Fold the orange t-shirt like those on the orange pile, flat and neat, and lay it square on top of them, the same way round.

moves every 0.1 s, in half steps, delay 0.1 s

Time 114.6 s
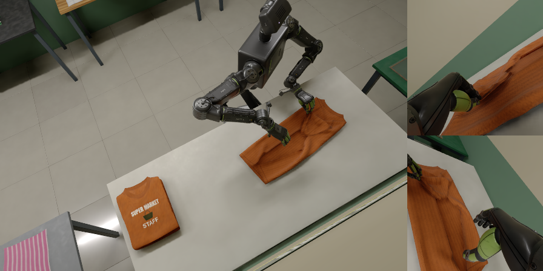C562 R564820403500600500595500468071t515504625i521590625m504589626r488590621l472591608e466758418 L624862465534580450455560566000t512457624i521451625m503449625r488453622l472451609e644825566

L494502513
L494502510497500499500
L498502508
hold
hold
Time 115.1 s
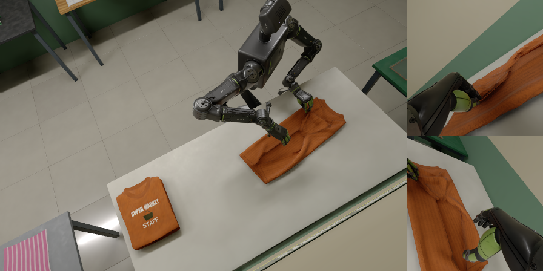C562 R564820403500600500595500468071t515504625i521590625m504589626r488590621l472591608e466758418 L623863467535579449455561565000t512457624i521451625m503449625r488453622l472451609e643826568

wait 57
L499496503
Lt506475489i499512495m501506497r500496501l500496501
L501496502t504497497i500496500m501493499r499486501l498486501
L501496502t503516500i500482501m501483501r499475502l499478501
L501494502t502520500i500477500m501480500r500483500l501480499
Lt502522500i499479498m500485500r501493499
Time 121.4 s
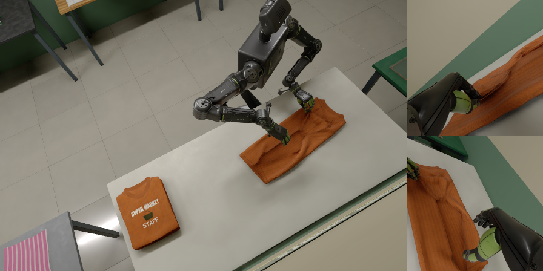C562 R564820403500600500595500468071t515504625i521590625m504589626r488590621l472591608e466758418 L623862467535579449455561565001t514460624i521446627m504442625r487439623l470439611e643826568

L501496502t500511500i499489499r501495498l502494499
L501494502i500497500m500499500
hold
L501496502t500499500i500501500r500499500
L499496503
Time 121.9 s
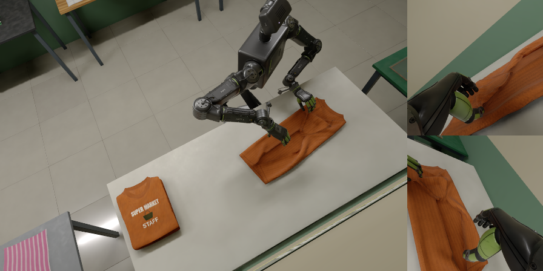C562 R564820403500600500595500468071t515504625i521590625m504589626r488590621l472591608e466758418 L623861467535579449455561565037t515480624i521427625m504428625r488427621l473425609e643825568

L499494505
L495490515501498502500
L489486525504496502500
L488482528504496502500
L491480528504496502500e501498506
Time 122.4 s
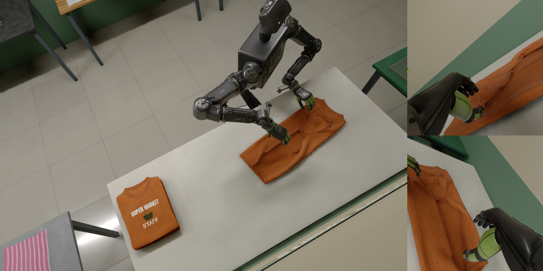C562 R564820403500600500595500468071t515504625i521590625m504589626r488590621l472591608e466758418 L622859470535580451454560565036t515479624i521427625m504428625r488427621l473425609e643825570

L500474523507492508500e506494499
L509470516510488510500
L516464512514486513500
L518462511515486514500
L520458511516486516500
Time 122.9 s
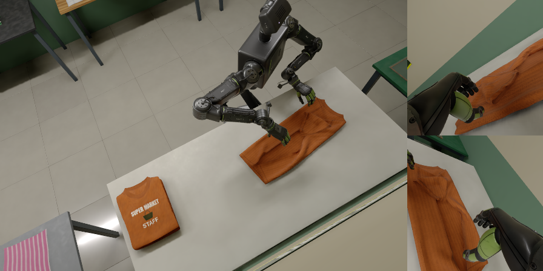C562 R564820403500600500595500468071t515504625i521590625m504589626r488590621l472591608e466758418 L623851476532587462442550565036t515479624i521427625m504428625r488427621l473425609e645824569

L521458509516486516500
L525456507515484514500e518484467
L529454502513484515500
L533452497513486515500
L535454496515488514500
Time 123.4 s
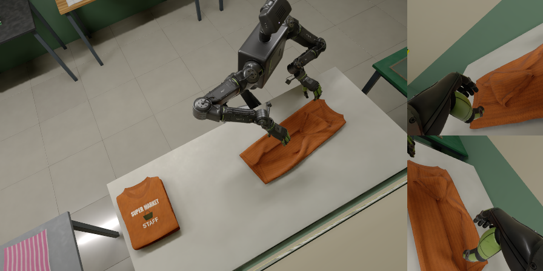C562 R564820403500600500595500468071t515504625i521590625m504589626r488590621l472591608e466758418 L628841478523594477429533562036t515479624i521427625m504428625r488427621l473425609e648820562

L535458493514488513500
L536460491510488510500
L535462489509490508500
L532468491509492508500
L518480494
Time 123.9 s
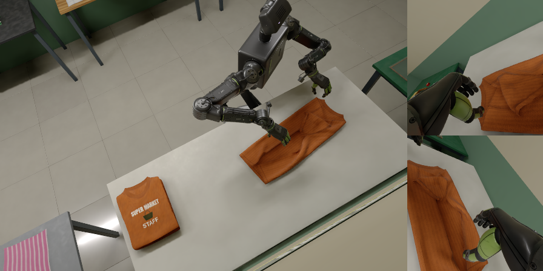C562 R564820403500600500595500468071t515504625i521590625m504589626r488590621l472591608e466758418 L637830476514599490419517556036t515479624i521427625m504428625r488427621l473425609e651815554

hold
hold
hold
hold
hold
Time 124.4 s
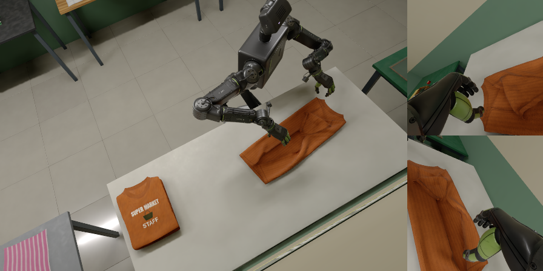C562 R564820403500600500595500468071t515504625i521590625m504589626r488590621l472591608e466758418 L640828475512599492418514555036t515479624i521427625m504428625r488427621l473425609e652814551

L502500503
hold
hold
hold
R526500492501504502500
R553502483501510502500
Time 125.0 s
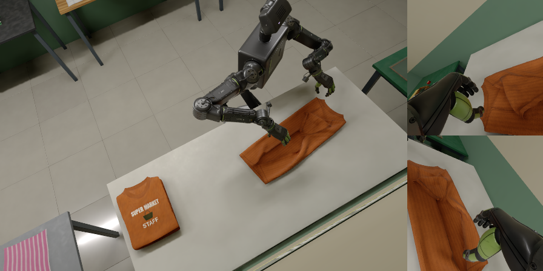C562 R564820403500600500595500468071t515504625i521590625m504589626r488590621l472591608e466758418 L640828475512599492418514555036t515479624i521427625m504428625r488427621l473425609e652814552

R571508475502512503500
R574512473500514504500
R577516474500516504500
R578520475500518504500
R575528477501518506500
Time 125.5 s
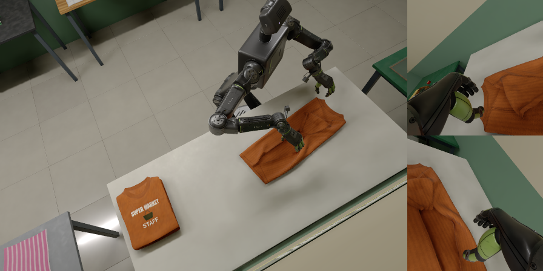C562 R583824396496600503590505456071t515504625i521590625m504589626r488590621l472591608e484769402 L640828475512599493418514555036t515479624i521427625m504428625r488427621l473425609e652814552

R570534480501520506500
R560538484503520505500
R548542486503520505500
R534546492501520506500
R523548496500518504500
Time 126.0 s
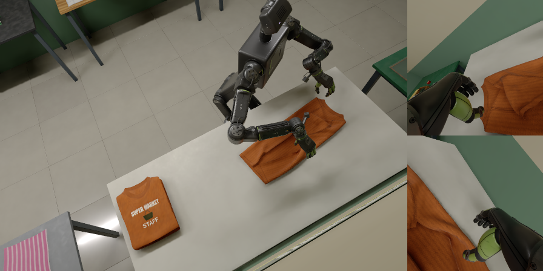C562 R600836390490599508578513439071t515504625i521590625m504589626r488590621l472591608e509783393 L640828475512599493418514555036t515479624i521427625m504428625r488427621l473425609e652814552

R512548500502514503500
R504548502503510505500
R499554505504506507500
R497556506503504505500
R495552507505502504500
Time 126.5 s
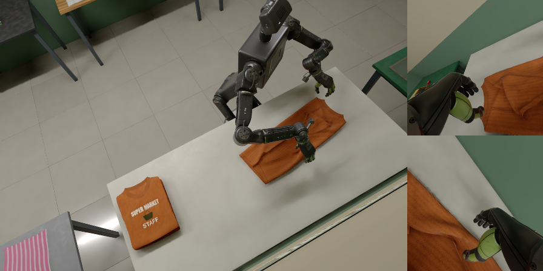C562 R602849390486598512572518433071t515504625i521590625m504589626r488590621l472591608e514788393 L640828475512599492418514555036t515479624i521427625m504428625r488427621l473425609e652814552

R492544509504502502500e505508501
R488526516
R485506522501500502500
R481498527
R480498525
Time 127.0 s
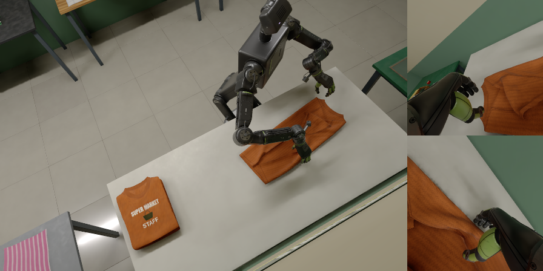C562 R599857395484598515571522433071t515504625i521590625m504589626r488590621l472591608e513791393 L640828475512599492418514555036t515479624i521427625m504428625r488427621l473425609e652814552

R482500524
R483500526501500502500
R483500526
R482500524501500502500
R480500525
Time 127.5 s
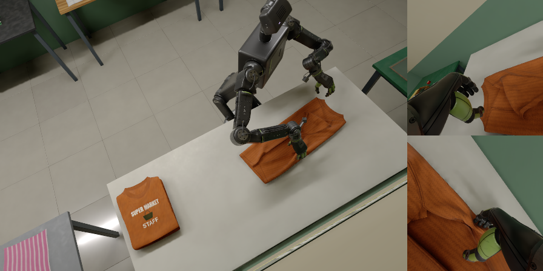C562 R594858400484597516571523433071t515504625i521590625m504589626r488590621l472591608e511790394 L640828475512599492418514555036t515479624i521427625m504428625r488427621l473425609e652814552

R481500527501500502500
R483500526
R482498524501500502500
R482498524
R482500524
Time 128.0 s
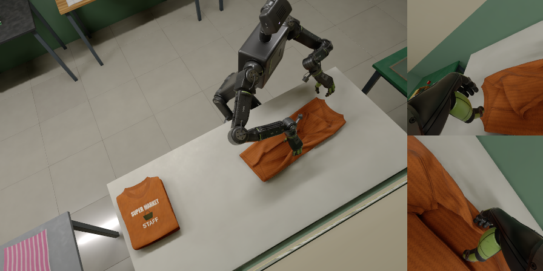C562 R589859407482597516570524433071t515504625i521590625m504589626r488590621l472591608e507790394 L640828475512599492418514555036t515479624i521427625m504428625r488427621l473425609e652814552

R481500527503500501500
R483500526
R483500526501500502500
R484498523
R493488516499496498500
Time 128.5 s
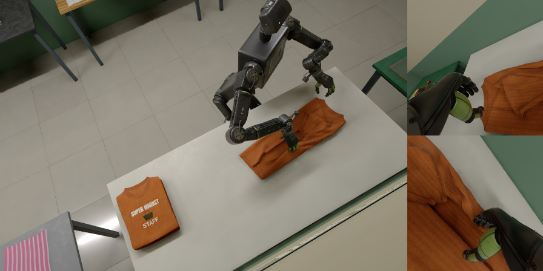C562 R585859413481597518570526433071t515504625i521590625m504589626r488590621l472591608e505790395 L640828475512599492418514555036t515479624i521427625m504428625r488427621l473425609e652814552

R503476510497490495500
R510466506496486493500
R512460505496484493500
R514456504495482491500
R515452505494482490500
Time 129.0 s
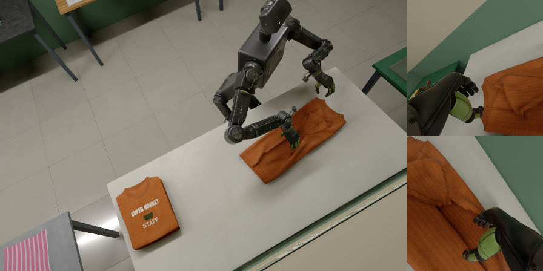C562 R587851414485598512579519442071t515504625i521590625m504589626r488590621l472591608e503786395 L640828475512599492418514555036t515479624i521427625m504428625r488427621l473425609e652814552

R515452505494480490500
R516450507494478490500
R516450504494480490500
R515452505494480490500
R514456504494482490500
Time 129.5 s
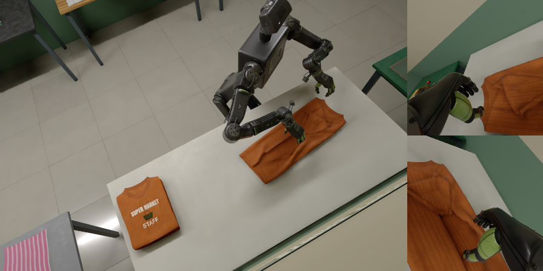C562 R591838415494600504590507458071t515504625i521590625m504589626r488590621l472591608e500782395 L640828475512599492418514555036t515479624i521427625m504428625r488427621l473425609e652814552

R512460505495484491500
R510464506496486493500
R507470505496488493500
R505482504
hold
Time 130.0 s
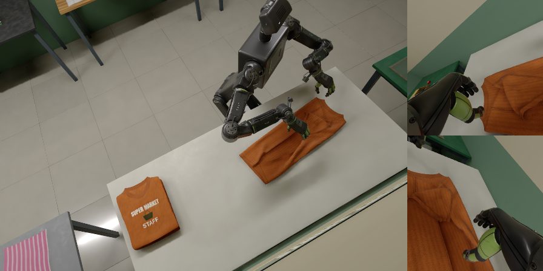C562 R594830415500600499595500468071t515504625i521590625m504589626r488590621l472591608e499780395 L640828475512599492418514555036t515479624i521427625m504428625r488427621l473425609e652814552

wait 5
R499498505
hold
R499498503
hold
R498498501
R491504501501506502500
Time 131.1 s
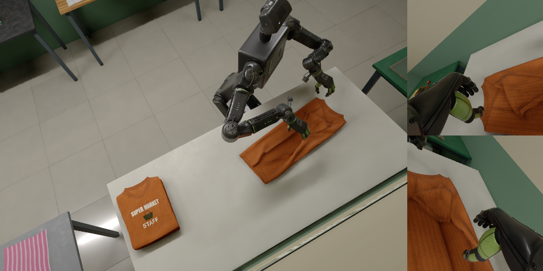C562 R594830416500600500595500468071t515504625i521590625m504589626r488590621l472591608e499780395 L640828475512599492418514555036t515479624i521427625m504428625r488427621l473425609e652814552

R482512501503514505500
R479518500504520507500
R478522499504522507500
R480528498507524508500
R481532495505526509500
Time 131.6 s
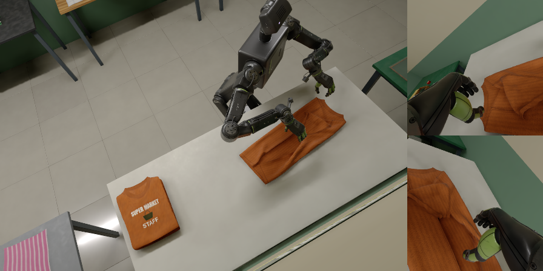C562 R590834415496600503590505456071t515504625i521590625m504589626r488590621l472591608e498780395 L640828475512599492418514555036t515479624i521427625m504428625r488427621l473425609e652814552

R483536494506528510500
R486538492506530510500e516510495
R489540493506530510500
R492538493505528509500
R493538492505524509500
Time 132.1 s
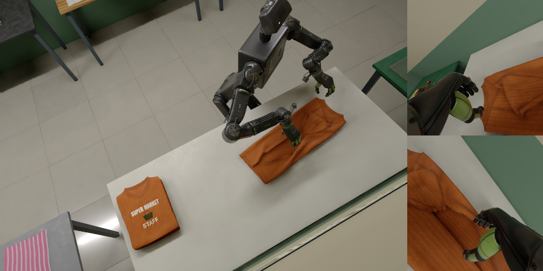C562 R585845413489599512574516435071t515504625i521590625m504589626r488590621l472591608e501783395 L640828475512599493418514555036t515479624i521427625m504428625r488427621l473425609e652814552

R498536492504520507500
R506534490504514507500
R511530487505510504500
R511520487
R507512489
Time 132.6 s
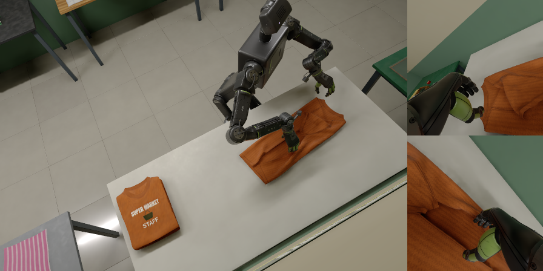C562 R586855409485597520560525424071t515504625i521590625m504589626r488590621l472591608e506789394 L640828475512599493418514555036t515479624i521427625m504428625r488427621l473425609e652814552

R506508490
R506506490501500502500
R506506490
R506506490
R506508490
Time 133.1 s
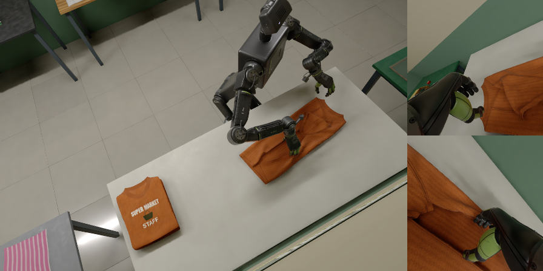C562 R588858406484597520560526424071t515504625i521590625m504589626r488590621l472591608e507789394 L640828475512599492418514555036t515479624i521427625m504428625r488427621l473425609e652814552

R506508490
R506508490
R505506493501500502500
R502504496
hold
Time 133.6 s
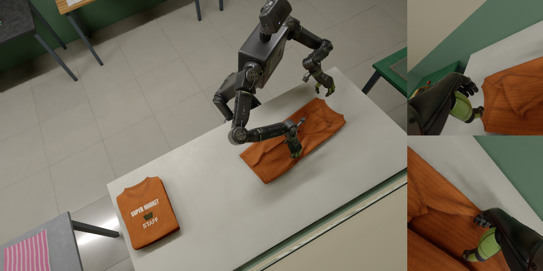C562 R589861403484596521560526424071t515504625i521590625m504589626r488590621l472591608e509790394 L640828475512599492418514555036t515479624i521427625m504428625r488427621l473425609e652814552

hold
R499496503
hold
hold
hold
R501496502
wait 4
R499498503
R499500503
R499502503
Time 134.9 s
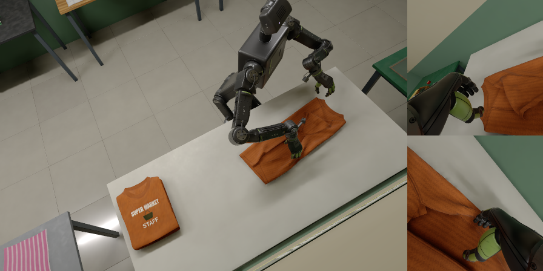C562 R590861403484596521560526424071t515504625i521590625m504589626r488590621l472591608e509791394 L640828475512599492418514555036t515479624i521427625m504428625r488427621l473425609e652814552

R499504503
hold
R499502503
R498502501
R498502501
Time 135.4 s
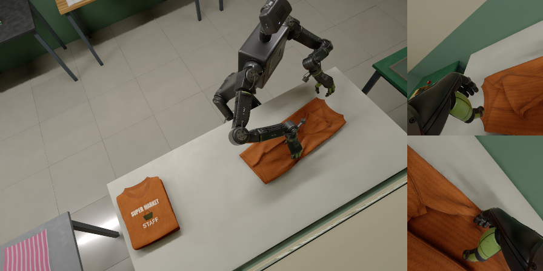C562 R590862403484596521560526424071t515504625i521590625m504589626r488590621l472591608e509791394 L640828475512599492418514555036t515479624i521427625m504428625r488427621l473425609e652814552

R499502503
R499498503
hold
Ri500499500m500501500
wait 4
R499494503
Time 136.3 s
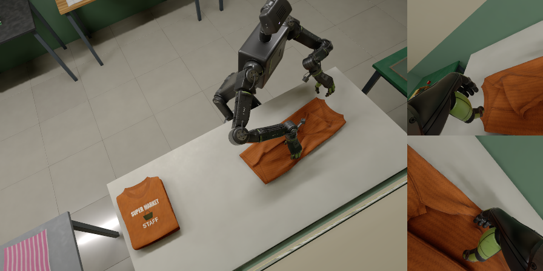C562 R590862403484596521560526424071t515504625i521589625m504589625r488590621l472591608e509791394 L640828475512599492418514555036t515479624i521427625m504428625r488427621l473425609e652814552

R499492503
R499494505
R495496507
R494496510
R494496510
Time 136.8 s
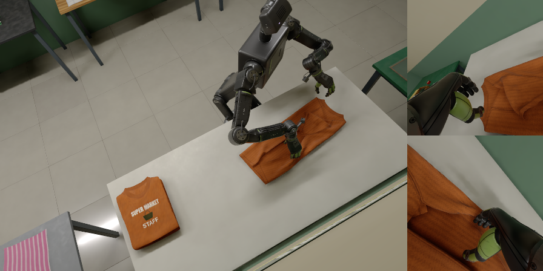C562 R589861404484596521560526424071t515504625i521589625m504590625r488590621l472591608e508791394 L640828475512599492418514555036t515479624i521427625m504428625r488427621l473425609e652814552

R494498510
R494498510
R494498510
R494498510
R493498511
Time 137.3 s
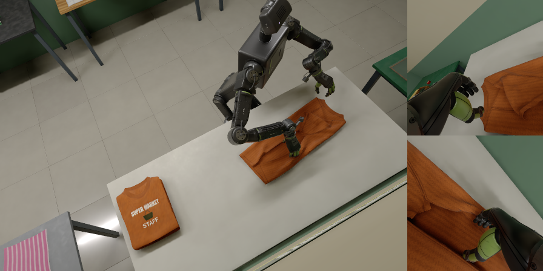C562 R588861406484596521560526424071t515504625i521589625m504590625r488590621l472591608e508791395 L640828475512599492418514555036t515479624i521427625m504428625r488427621l473425609e652814552

R492498509
R493498508
R496498509
R498498508
hold
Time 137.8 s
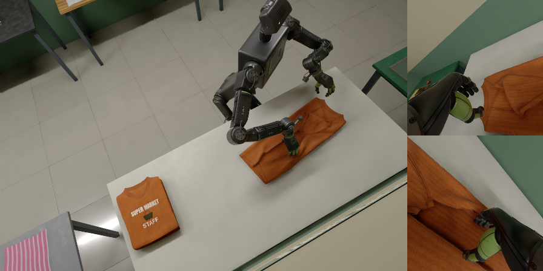C562 R586862407484596521560526424071t515504625i521589625m504590625r488590621l472591608e507791395 L640828475512599492418514555036t515479624i521427625m504428625r488427621l473425609e652814552

R499496503
hold
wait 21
R505496497
R512496489
R515494487
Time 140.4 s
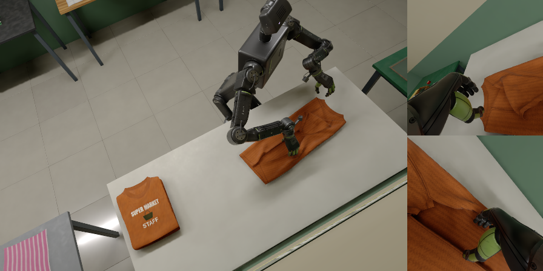C562 R587861407484596521560526424071t515504625i521589625m504590625r488590621l472591608e507791395 L640828475512599492418514555036t515479624i521427625m504428625r488427621l473425609e652814552

R515494487
R515494487
R514494488
R509498495
R503504501
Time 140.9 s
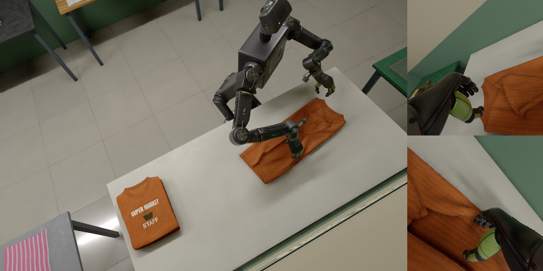C562 R591860403484596521560527425071t515504625i521589625m504590625r488590621l472591608e510791394 L640828475512599493418514555036t515479624i521427625m504428625r488427621l473425609e652814552

R499506503
R498504501
hold
hold
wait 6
R499498505
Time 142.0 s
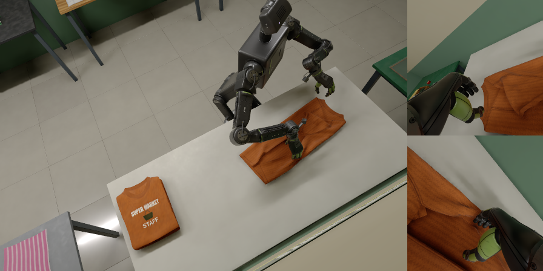C562 R591862403484596521560526424071t515504625i521589625m504590625r488590621l472591608e510792394 L640828475512599492418514555036t515479624i521427625m504428625r488427621l473425609e652814552

R497498506
R495498507
R496498509
R496498509
R496498509
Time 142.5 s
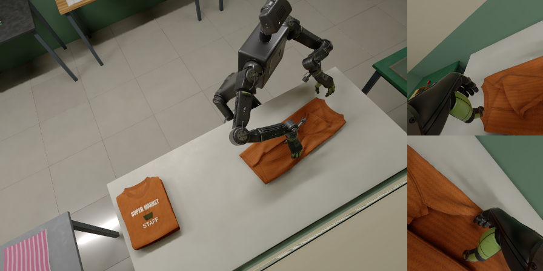C562 R590862404484596521560526424071t515504625i521589625m504590625r488590621l472591608e510792394 L640828475512599492418514555036t515479624i521427625m504428625r488427621l473425609e652814552

R495498507
R493498508
R493498508
R496498509
R496498509
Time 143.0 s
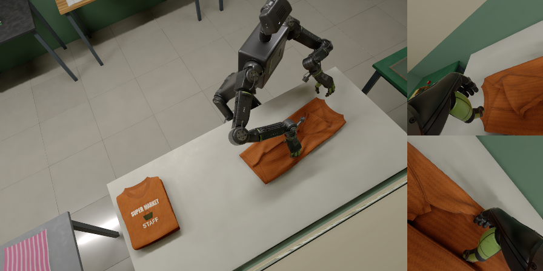C562 R589862406484596521560526424071t515504625i521589625m504590625r488590621l472591608e509792395 L640828475512599492418514555036t515479624i521427625m504428625r488427621l473425609e652814552

hold
R496498505
R498498504
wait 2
R499498505
R496496509
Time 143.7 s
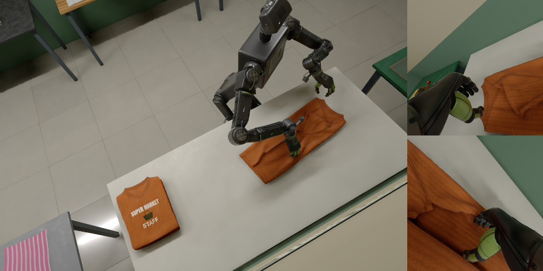C562 R588862406484596521560526424071t515504625i521589625m504590625r488590621l472591608e508792395 L640828475512599492418514555036t515479624i521427625m504428625r488427621l473425609e652814552

R494496510
R495498507
R495498507
R494498510
R494498510
